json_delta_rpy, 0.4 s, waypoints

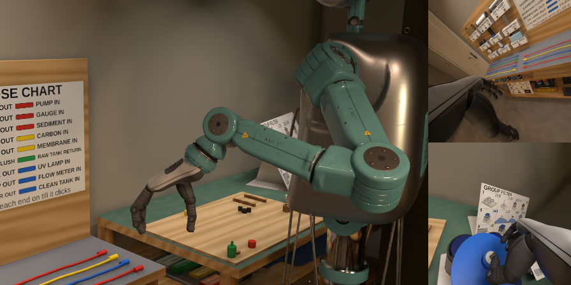R 245 -673 229, 16 12 -98, 62 -79 0, 22, tips 17 21 106, 17 73 108, 6 44 74. L 246 500 279, 0 1 -100, -87 -50 0, 77, tips 15 -1 124, 24 -93 126, 7 -93 126. Base. Camera -258 1374 658, 42 -89 -21, -90 -43 3

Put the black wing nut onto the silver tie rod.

{"right": {"position": {"x": 0.0, "y": 0.3, "z": 28.7}, "rotation": {"roll": 0.1, "pitch": 0.0, "yaw": 0.0}, "thumb": {"thumb_x": 0.5, "thumb_y": 0.3, "thumb_z": 0.0}, "index": {"index_x": 0.0, "index_y": 0.1, "index_z": -0.1}, "middle": {"middle_x": 0.0, "middle_y": 0.1, "middle_z": -0.5}}, "left": {"thumb": {"thumb_x": 0.0, "thumb_y": -0.1, "thumb_z": 0.0}, "index": {"index_x": 0.0, "index_y": -0.8, "index_z": -0.1}, "middle": {"middle_x": 0.0, "middle_y": 0.1, "middle_z": 0.0}}}
